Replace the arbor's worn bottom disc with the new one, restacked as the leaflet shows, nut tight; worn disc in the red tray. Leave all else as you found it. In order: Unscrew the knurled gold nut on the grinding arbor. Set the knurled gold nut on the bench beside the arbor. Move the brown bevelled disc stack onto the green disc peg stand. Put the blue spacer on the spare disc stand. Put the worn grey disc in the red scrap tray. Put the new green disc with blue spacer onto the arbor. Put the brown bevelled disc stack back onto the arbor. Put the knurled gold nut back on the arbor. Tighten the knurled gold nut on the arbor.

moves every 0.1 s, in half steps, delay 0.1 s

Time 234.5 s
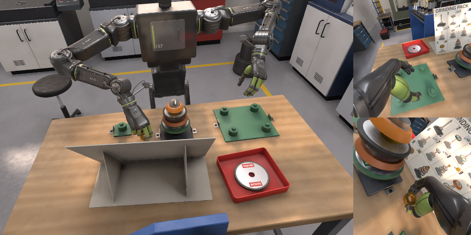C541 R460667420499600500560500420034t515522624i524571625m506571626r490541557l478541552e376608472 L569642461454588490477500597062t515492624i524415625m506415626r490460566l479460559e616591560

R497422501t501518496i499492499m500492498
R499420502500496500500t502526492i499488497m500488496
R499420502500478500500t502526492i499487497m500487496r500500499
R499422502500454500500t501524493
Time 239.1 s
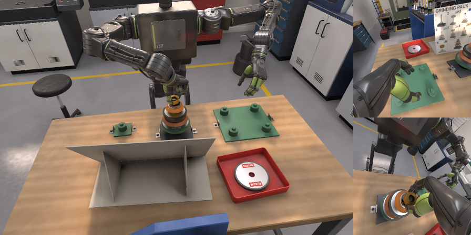C541 R492632431500600499556501583033t514524624i524571626m506572626r490543556l478542551e421581451 L569642461454588490477500597062t515492624i524415625m506415626r490460566l479460559e616592560

R495498502501614498500e414450536
R495498502501610498500t503509498
R495498502501600498500m500492498e468420542
R497498503500588500500
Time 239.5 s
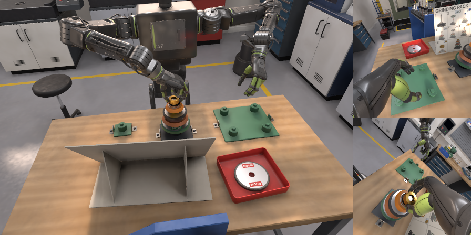C541 R492632431499600500599501515033t515524624i524571626m505572626r490543556l478542551e403571458 L569642461454588489477500597062t515492624i524415625m506415626r490460566l479460559e616592560

R499498504500578500500t502511498i499492498e538384549
R499498504500560500500t502513497m500492498
R496498505500544500500
R496498505500536500500
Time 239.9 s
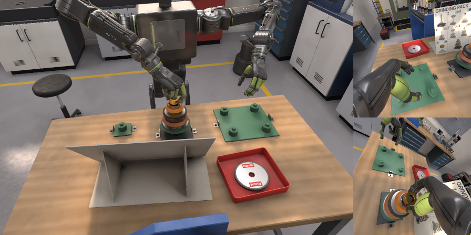C541 R493632432500600500592500460033t515523624i524570625m506571626r490543556l478542551e408550468 L570642461454588490477500597062t515492624i524415625m506415626r490460566l479460559e616591560

R497498503500534500500
R497498503500534500500e570448541
R496498505499534502500e552466528
R496498505499534502500e538480519
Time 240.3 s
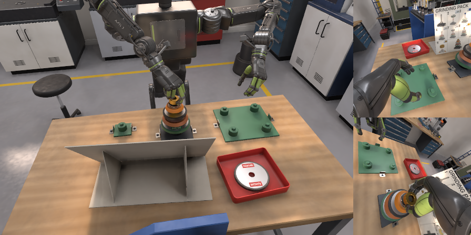C541 R493632432501600500579500438033t515523624i524570625m506571626r490543556l478542551e422537476 L569642461454588490477500597062t515492624i524415625m506415626r490460566l479460559e616592560

R497498503500542500500e533486516
R499498504500548500500e522496503
R499498504500552500500e508508488
R499498504500552500500e503518480
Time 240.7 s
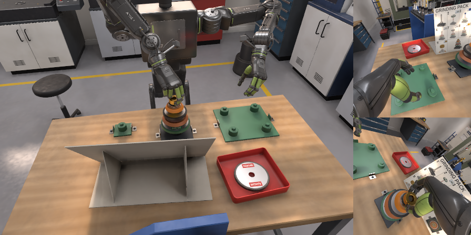C541 R493632432500600500557500418033t515523624i524570625m505571626r490543556l478542551e428534479 L569642461454588490477500597062t515492624i524415625m506415626r490460566l479460559e616591560

R501500504500570500500e509530467 L497498501
R502500505499596502500e524548449
R503498503499610502500e538568435
R503498503502612501500t503514497i499492498e545586431
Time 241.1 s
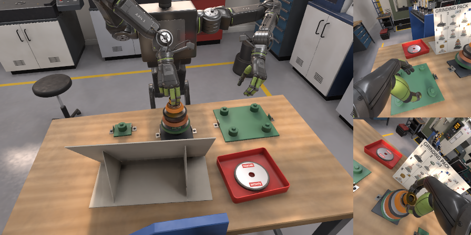C541 R493632432501600499507499400033t515523624i524570625m505571626r490543556l478542551e430540472 L569642461454588489477500597062t515492624i524415625m506415626r490460566l479460559e616591560

R503498503502612501500e561574451
R502498505502614501500m501491497
R502498505502614501500e564572469
R503496503502614501500e542610453
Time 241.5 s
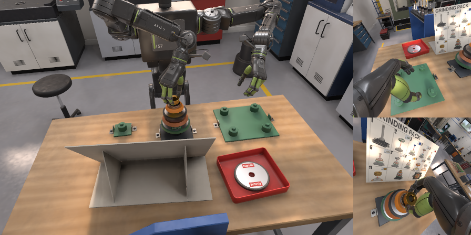C541 R493632431501600499430500428032t514523624i524570625m506571626r490543556l478542551e441554462 L569642461454588490477500597062t515492624i524415625m506415626r490460566l479460559e616592560

R499498502502614501500e536602464
R497498501502612501500e546544495
R499498504502594501500e555478525
R499498504502570501500t504514497i498490498m499489497e561446544
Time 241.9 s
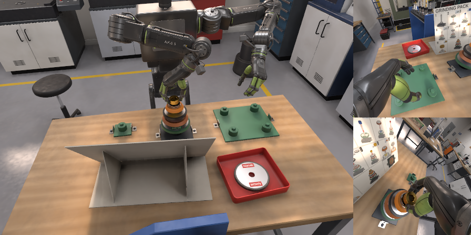C541 R493632431500600500400500503032t514524624i525571625m506572626r490543556l478542551e450571456 L569642460454588490477500597062t515492624i524415625m506415626r490460566l479460559e616591560

R499498502501544498500t502509498i499494499m500494498e551454541
R497496501499520497500t499502500i500499500m500499500
R496498501t498498500i500501500m501502500
R496498501t498496500i500504500m500504500
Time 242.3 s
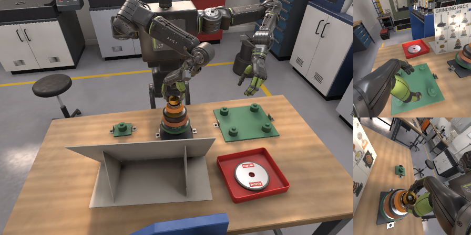C541 R493632431500600499408500538033t516524624i525572625m506572626r490543556l478542551e459562463 L570642461454588489477500597062t515492624i524415625m506415626r490460566l479460559e616591560

R497498501502490501500t499492500i500508500m500508500r500499501l500499501
R497498503500470500500t500491500i499508500m500508500r500498504l501497503e484508490
R498498506500442500500t500494500i499504500m500504500r500499504l500499504e465514479
R497500503501414498500r500499507l501498504e447524469
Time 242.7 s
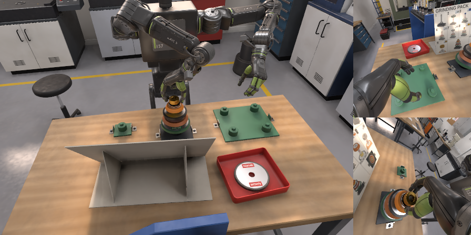C541 R493632431500600500404500529048t514516625i525579625m506580626r490542557l478541552e457562463 L570642461454588490477500597062t515492624i524415625m506415626r490460566l479460559e616592560

R497498501501396498500l501499505e437528468
R500498500499390497500m500499499r500499505e443496487
R500496500496388499500l500500503
R499496504498388499500
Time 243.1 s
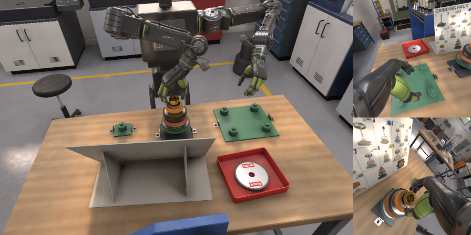C541 R493632431501600501409501459052t514514624i524580625m506580626r490541564l479539558e445565457 L569642461454588490477500597062t515492624i524415625m506415626r490460566l479460559e616591560

R499498504500388500500t501500500l500500501
R497498501500388500500
R497498503501388498500
R495498502501388498500e394516506
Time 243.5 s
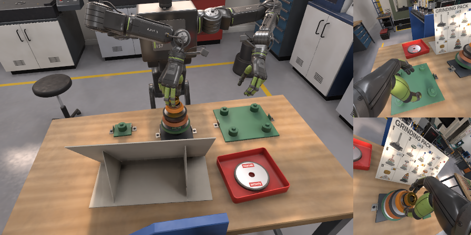C541 R494632431500600500470500405051t515513624i524580625m506580625r490540566l479539559e427561457 L570642461454588489477500597062t515492624i524415625m506415626r490460566l479460559e616591560

R495498502499392497500
R495498502499398497500e411530512
R495500502501404498500
R496500501501414498500
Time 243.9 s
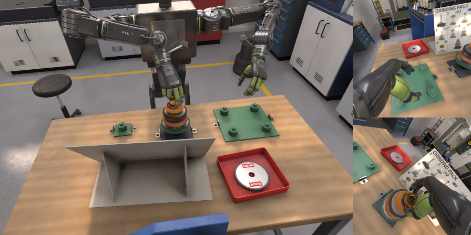C541 R493632432500600500549500413051t515513624i524580625m506580625r490540566l479539559e406566459 L569642461454588489477500597062t515492624i524415625m506415626r490460566l479460559e616591560

R496498499501422498500
R496498499501424498500
R496498501501424498500e488568487
R496498501501420498500e503600478
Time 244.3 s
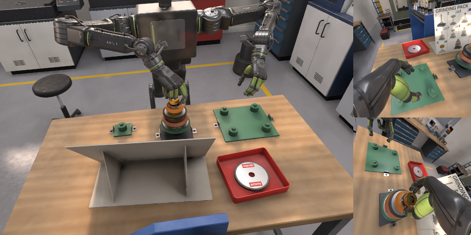C541 R493632432500600500590500456051t515513624i524580625m506580625r490540566l479539559e397574460 L569642461454588489477500597062t515492624i524415625m506415626r490460566l479460559e616591560

R494500500500416500500e519614475
R493500502500406500500
R496498501500396500500
R497500501499390497500
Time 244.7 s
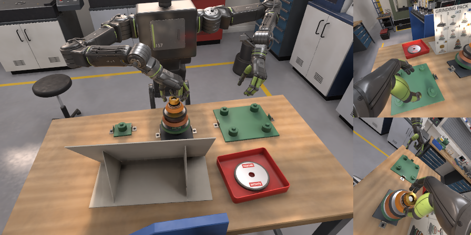C541 R492632432500600500598500518051t515513624i524580625m506580625r490540566l479539559e401594455 L569642461454588489477500597062t515492624i524415625m506415626r490460566l479460559e616590560

R499498504499388497500e600504475
R497498503498388499500
R497496501497386501500e615470491
R500496500497386501500e616444500
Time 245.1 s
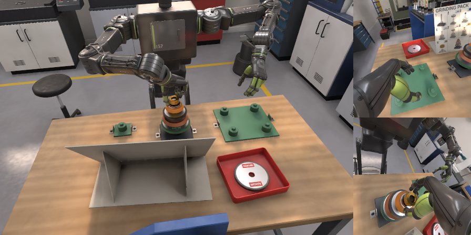C541 R492632432501600500554499584051t515513624i524580625m506580625r490540566l479539559e421597450 L570642461454588490477500597062t515492624i524415625m506415626r490460566l479460559e616592560

R498496499497390501500t500506500i500494500m500495500e607432510
R498496499497410501500t500504500i500498500m500499500e585432517
R497496501497434501500t501518497i499491499m500492499r500500498l500500499e563436520
R494496500497464503500t500504500i500494500m500496500r500500501l500500501
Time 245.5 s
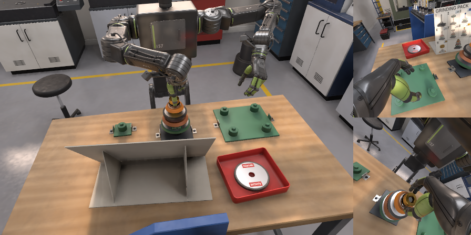C541 R493632432501600501480499598045t515517625i524576626m506577625r490540566l479539559e441584451 L570642461454588489477500597062t515492624i524415625m506415626r490460566l479460559e616591560

Rt499498500m500496500r500500501l500500501
Ri500498500m500496501
Rt501514498i499495499m500495499r500500499l500500499
R497498501498504499500t503531491i498486496m499488496r500500497l501500497
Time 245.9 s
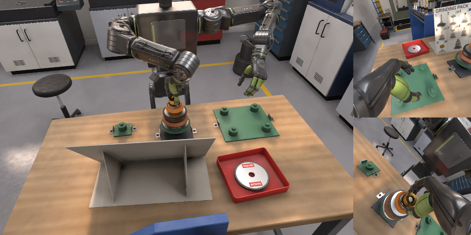C541 R492632431500600500464500593038t515519624i524571625m506572625r490540566l479539560e446580453 L569642461454588490477500597062t515492624i524415625m506415626r490460566l479460559e616591560

R499498502500524500500t505544482i498479493m499481492
R499498504500548500500t504539484i498480493m499482492r500500497l501501497e472500495
R496498505500578500500t503537486i497480494m500481493r500500497l501500497
R496498505500602500500t502531489i497483495m500485495l500500498
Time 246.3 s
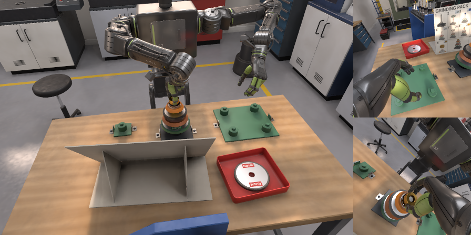C541 R492632431500600500481500598031t516524624i525569625m506571625r490540563l479539557e442580452 L569642460454588490477500597062t515492624i524415625m506415626r490460566l479460559e616591560

R497498503500610500500t501524493i498488497m500488496r500500497l500500498
R499498504500614500500t501516496i499492498m500492498r500500497l500500498
R499498502500614500500t502510498i499495499m500495499l500501498e390482519
R499498502501614498500t502509498m500496499r500501497l500501498e401462529
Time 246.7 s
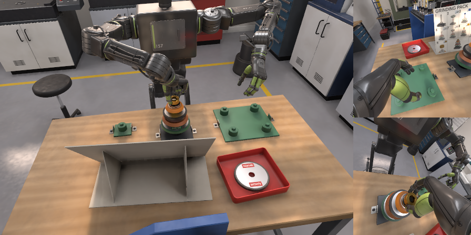C541 R492632432499600500557501582032t514523624i524569625m506571625r491540560l479539554e421579452 L569642461454588489477500597062t515492624i524415625m506415626r490460566l479460559e616591560

R500500500500614500500t502507499i499496499
R500500500498612499500t501510498i498494499m499494498l500501499e443430542
R498500499498606499500t502516496i498492498m499491497r499501499l500501499
R500500500500596500500t502522494i498489497m499489496r499502499e521382554
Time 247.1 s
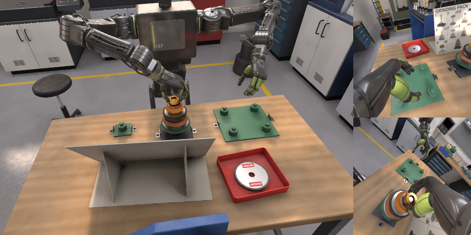C541 R493632432499600500599501513033t515522624i524569625m507571625r491541557l479540552e404568459 L569642461454588489477500597062t515492624i524415625m506415626r490460566l479460559e616591560

R500500500500578500500t502524493i498487496m500488496
R498498499498554499500t502526492i498487496m500488496l500501500
R498498499500536500500t502527492i498487497m500487496
R496498499500532500500
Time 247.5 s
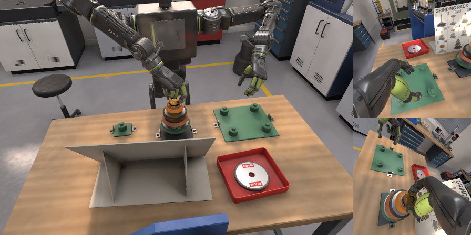C541 R493632432500600500590500457032t515523624i524568625m506570624r490542556l478542551e412546470 L570642461454588489477500597062t515492624i524415625m506415626r490460566l479460559e616592560

R496498499500532500500t503526492m500488496e565448538
R496500499500530500500t502523494i498488497m500489497e550466528
R496500501499530502500t502520495i499490498m500491498e532482517
R496500501499532502500t501518496i499492498m499492498e527488514
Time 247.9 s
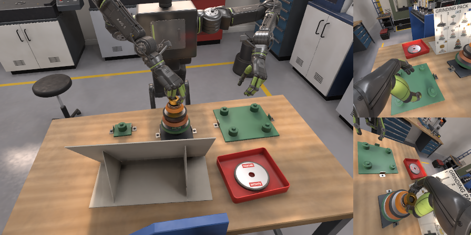C541 R493632432501600500578500438032t515523624i524569625m507570625r490543556l478542551e423536477 L570642461454588489477500597062t515492624i524415625m506415626r490460566l479460559e616591560

R498500499500540500500t501515497i499493498m499493498e531486513
R498500499500548500500t501512498i499494499m500495499e524496504
R498500499500552500500t501511498e510508491
R497500501500552500500t501511498e502516482
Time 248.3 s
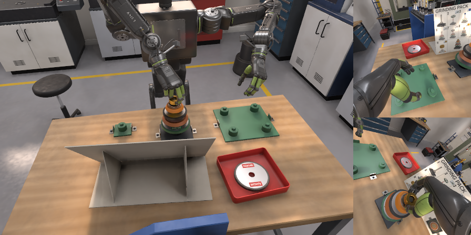C541 R493632432500600500558500418033t515522624i524569625m506571625r490543556l478542551e428534479 L569642461454588489477500597062t515492624i524415625m506415626r490460566l479460559e616592559

R497500501500568500500t501511498e509528467
R500502500500592500500t501510498e521548450
R500500500502608501500t501509498i498495498e534568438
R499500502502614501500i499496499m499496499e543584432
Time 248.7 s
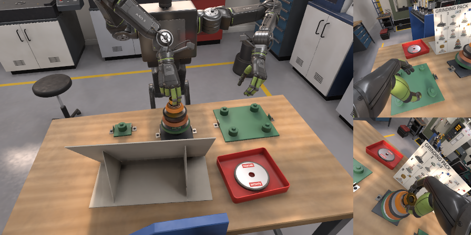C541 R494632431501600499509499400033t514522624i524568625m507571625r490543556l478542551e430540472 L569642461454588489477500597062t515492624i524415625m506415626r490460566l479460559e616591559

R497500503502614501500e559576446
R497500503502614501500t503514497i499494499m500494498
R498500506502614501500t503518496i498491498m500491497e566570470
R500500506502612501500t503519496e543606456
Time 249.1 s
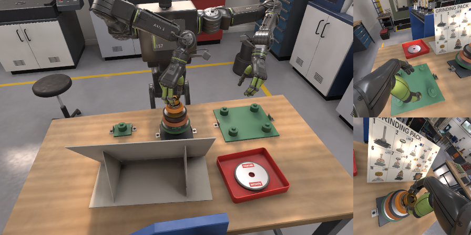C541 R494632431501600499432500427033t514522624i524569625m506571625r490543556l478542551e441554462 L570642460454588490477500597062t515492624i524415625m506415626r490460566l479460559e616591560

R496500505503612499500i498489497m499490497e535606461
R496500505502614501500t502515496e543554492
R497502508504596501500t501515497i499490498e555484523
R499500508502570501500t501514497i499492498m500492498e560448542
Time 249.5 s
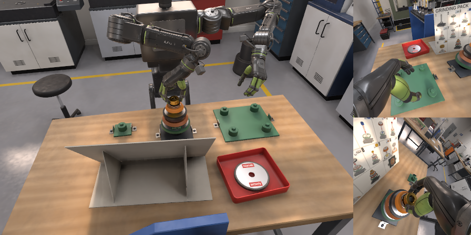C541 R493632431500600499400500502032t516523624i524569625m506571625r490543556l478542551e449571456 L569642460454588490477500597062t515492624i524415625m506415626r490460566l479460559e616591560

R500500506499546497500t500510498i499495499m500495499e551452541
R500500506499522497500t499503500i499499500m500499500
Rt499499500i500501500m500502500
R499500504t499497500i500503500m500504500
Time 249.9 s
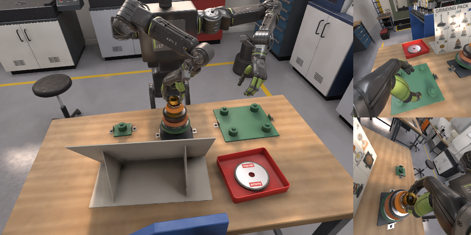C541 R493632431499600499408500539033t517522624i524570625m506571625r490543556l478542551e458562463 L570642461454588489477500597062t515492624i524415625m506415626r490460566l479460559e616592560

R499500502503492499500t499494500i500507500m500507500r500500501l500500501
R499500502501470498500t498492500i500510500m500508500r500499502l501498503e490504492
R499500504501444498500t499494500i500507500m500505500r500498506l501497504e470510483
R497500501501416498500t499497500r500499504l500499504e450520472
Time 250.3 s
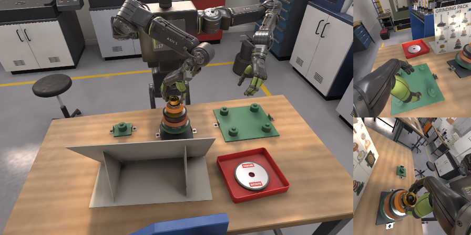C541 R493632431500600500405500530046t516516625i524577626m506578625r490542557l478542552e458562462 L570642461454588489477500597062t515492624i524415625m506415626r490460566l479460559e616592560

R497498501501398498500l500499502e438532466
R500496500499390497500t500501500r500500502l500500502e442498484
R500498500497388497500
R501496504498386499500r500500502l500500502
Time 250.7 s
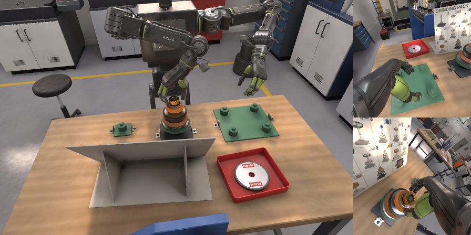C541 R493632431501600501408501461052t515513625i524580626m506580625r490541562l478540556e445565457 L569642461454588490477500597062t515492624i524415625m506415626r490460566l479460559e616591560

R499498504498388499500r500500502
R497498501498388499500r500500502l501500502
R495498502501388498500r500500502
R495498502501388498500e394512508
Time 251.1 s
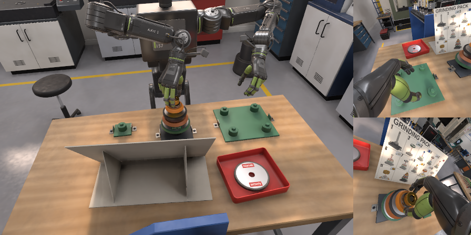C541 R494632431500600500468500405051t515514625i524580626m506580625r490541564l478539558e428561457 L570642461454588489477500597062t515492624i524415625m506415626r490460566l479460559e616591560

R495498502501390498500r500499501
R497498503501396498500
R495498502499404497500e426534510
R496498501499412497500
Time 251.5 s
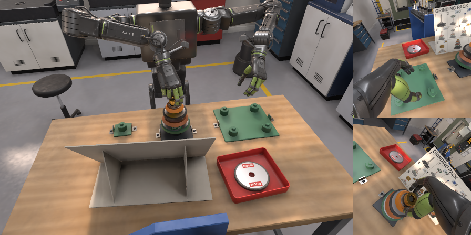C541 R493632432500600500547500412051t515514625i524580626m506580625r490540566l479540559e406566459 L569642461454588489477500597062t515492624i524415625m506415626r490460566l479460559e616592560

R496498499501420498500
R496500499503426499500
R496498499501426498500e483568488
R494498500501422498500e496584482
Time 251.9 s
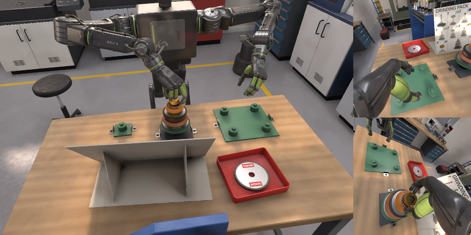C541 R493632432500600500589500455051t515514625i524580626m506580625r490540566l479540559e398573460 L569642461454588489477500597062t515492624i524415625m506415626r490460566l479460559e616591560

R494500500501420498500
R496498501500412500500
R497498503498402499500
R497498503499394497500e578530472
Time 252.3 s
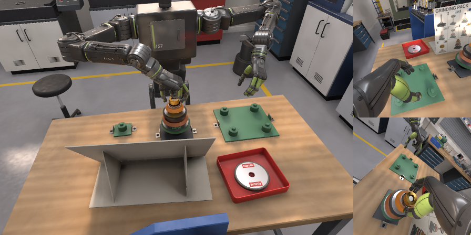C541 R492632432500600500599500513051t515514625i524580626m506580625r490540566l479540559e400588455 L569642461454588490477500597062t515492624i524415625m506415626r490460566l479460559e616591560

R497498501499390497500
R498498499498386499500e611502479
R497502501497386501500
R497498501497386501500e620480495
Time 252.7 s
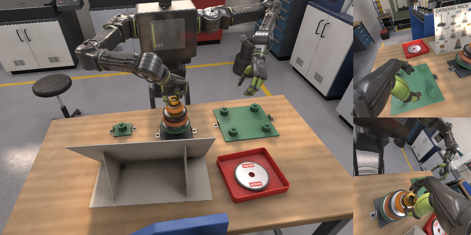C541 R492632432501600500559499581051t515514625i524580626m506580625r490540566l479540559e419593450 L569642461454588490477500597062t515492624i524415625m506415626r490460566l479460559e616591560

R497498501497388501500t500502500i500497500m500497500e613458505
R497498501497404501500t500510500i500489500m500495500e593442513
R496496501497426503500m500495500e573440517
R494496498497456503500t500505500i500494500m500495500e545456516
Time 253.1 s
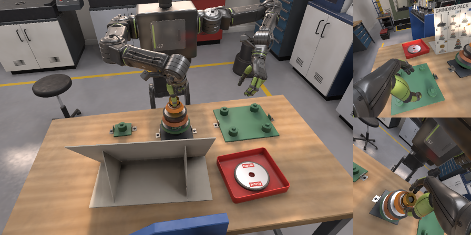C541 R493633432502600501483499599045t515517625i524576626m506577625r490540566l479540559e440586451 L570642461454588490477500597062t515492624i524415625m506415626r490460566l479460559e616591560

Rt499499500i500498500m500495500
Rt500504499i500497499m500499499
Rt501521494i499489497m500492497r500501498l500500499
Rt503535488i498483495m500486494r500500497l500500497
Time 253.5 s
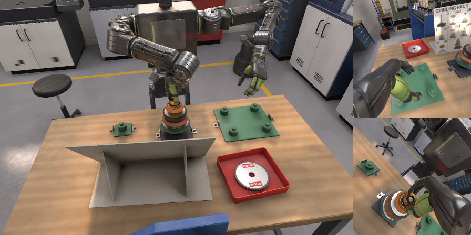C541 R492632431500600500465500594036t515520625i524570626m506572625r490540566l479540559e445580453 L569642461454588489477500597062t515492624i524415625m506415626r490460566l479460559e616592560

R499498504500516500500t503535487i497482495m500484494r500500497
R498496506500540500500t503533489r500500497
R496496505500570500500t503530490i497484495m499486495r500500497l501501498e449498493
R496498505500594500500t503526492i498486496m499489497r500500497l501501498
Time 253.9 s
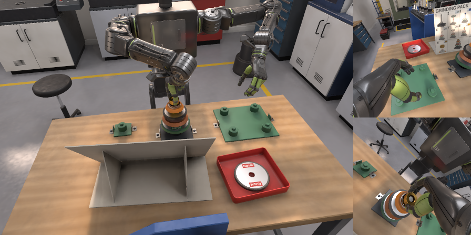C541 R492632431500600500478500598031t515524624i524568625m507571624r490540562l479540556e443580452 L570642461454588490477500597062t515492624i524415625m506415626r490460566l479460559e616591560

R497498503500608500500t502520494i499490497m499492498r500500497l501501498
R497498503500614500500t502514497i499492498m500495499r500501497l500500498
R497498503500616500500t502510498i499494499m500496499l500500498
R497498501501614498500t502508498i499495499m501497499r500501498l500500498e394474525
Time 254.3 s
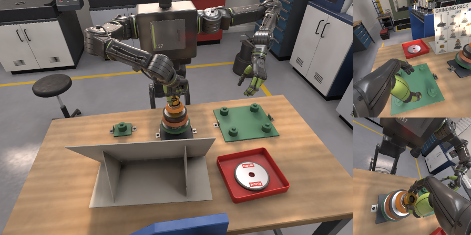C541 R492632432499600500551501586032t515523624i524568625m506571625r490540559l479541554e423579451 L569642461454588489477500597062t515492624i524415625m506415626r490460566l479460559e616591560

R497498501499614497500m500496499r500501498l500501498
R499498502498614499500t502511498i499493499m500495499e435434541
R499498502500606500500t502517497i498490498m500491498r499501499
R500498500500596500500t503524494i498487497m500488497r499501499e506394549
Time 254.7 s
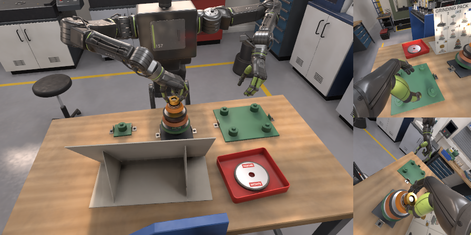C541 R493632432500600500598500519033t515523624i524569625m506572625r490542557l478541551e404570458 L569642461454588490477500597062t515492624i524415625m506415626r490460566l479460559e616591560

R500500500498584499500t503522494m500489497
R497500501497560501500t503519495i499490497m500493498r500501500
R497498501500540500500t502515497i499492498m500495499r500501500
R497500501500532500500t502512498i499494499m500496499
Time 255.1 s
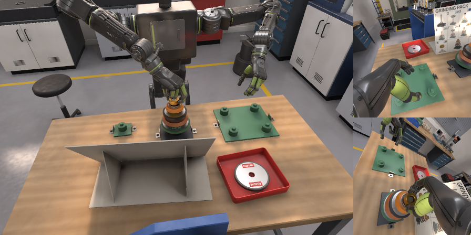C541 R493632432500600500592500460032t515523624i524568626m506571625r490542556l478542551e410548468 L570642461454588489477500597062t515492624i524415625m506415626r490460566l479460559e616592560

R497498501500532500500t502510498i499495499m500497499
R496498501499532502500t502509498i499495499m500498499e562454534
R497500501499530502500t502507499i499495499e541474521
R497500501500530500500e529484514
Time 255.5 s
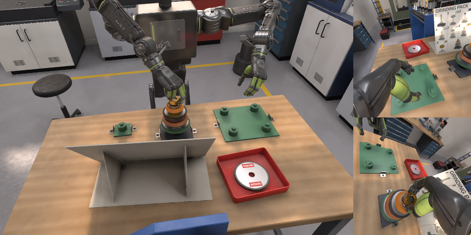C541 R493632432500600500580500440033t515522624i525569626m506572625r490543556l478542551e422537476 L569642461454588489477500597062t515492624i524415625m506415626r490460566l479460559e616592560

R497500501500536500500t502510498i498494498m500495499e531486515
R497500501500546500500t502512497i498493498e525492509
R499500502500552500500t502513497e511504493
R497498501500552500500t502516497i499491498m500493498e502514482
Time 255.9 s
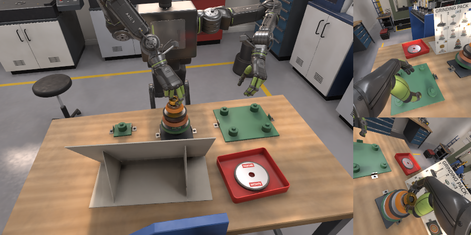C541 R493632432500600500561500421033t516523624i524569625m506572625r490543556l478542551e428534479 L569642461454588490477500597062t515492624i524415625m506415626r490460566l479460559e616592560

R497498501500560500500t502520495i499488497m500491497e503524473
R500500500502582501500t502520495e514540458
R500500500502604501500t502519495i498489497e530560443
R499500502500612500500t502517496i498491498m500493498e540578433
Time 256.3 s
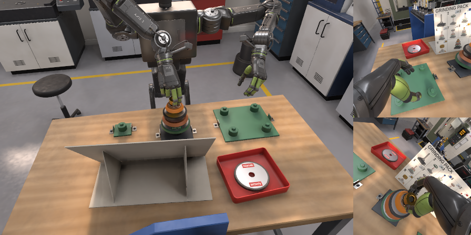C541 R494632432500600500517500401032t515523624i525568625m506571625r490543556l478542551e429539473 L569642461454588490477500597062t515492624i524415625m506415626r490460566l479460559e616592560

R499498502500614500500t503516497e551584439
R499498504502614501500t503515497m500494499
R499500504502612501500t503514497i498492498e575552479
R501498504502614501500t503512497i498493498m500495499e556582467
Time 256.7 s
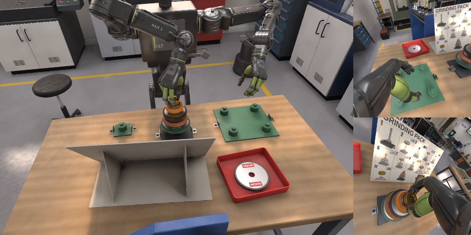C541 R493632431501600499438500421032t515523624i524568625m506572625r490543556l478542551e439554462 L569642460454588490477500597062t515492624i524415625m506415626r490460566l479460559e616591560

R499498504502614501500t502510498i499493498m500496499e538610458
R494500504502614501500t502508498i499493498m500494498
R495502507502604501500t501510498i499491498m500493498e549508511
R497500508502580501500t501513497i498491498e561450538
